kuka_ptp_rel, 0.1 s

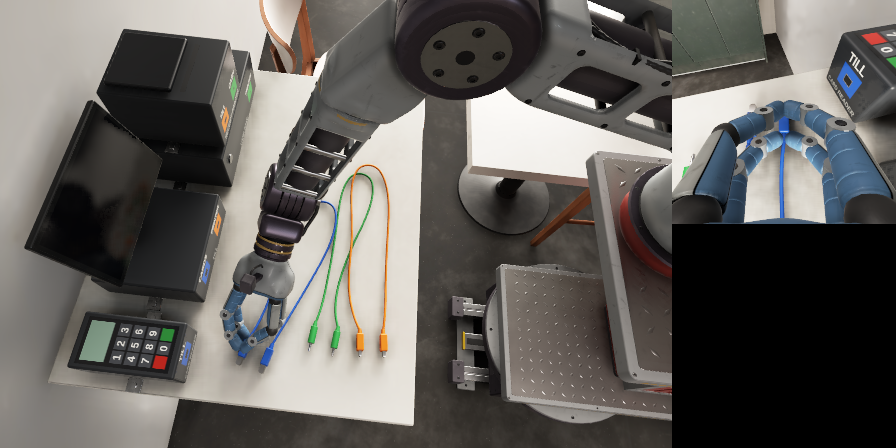R joints 0 68 93 90 53 -67, 841 200 28, 20 79 -58, 97 -24 0, 0, tips 18 -5 146, 18 6 146, -18 8 146, -18 -9 146. Torso joints 511. Camera 712 311 759, 1 -41 -91, -99 -11 4

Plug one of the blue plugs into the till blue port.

PTP_REL {A1 -0.01, A2 -0.46, A3 0.27, A4 -0.14, A5 0.00, A6 0.25}
SET_thumb({thumb_x 0.0, thumb_y 4.7, thumb_z -6.4})
SET_index({index_x 0.0, index_y -5.4, index_z -10.3})
SET_middle({middle_x 0.0, middle_y -5.4, middle_z -10.2})
SET_ring({ring_x 0.0, ring_y 5.5, ring_z -10.2})
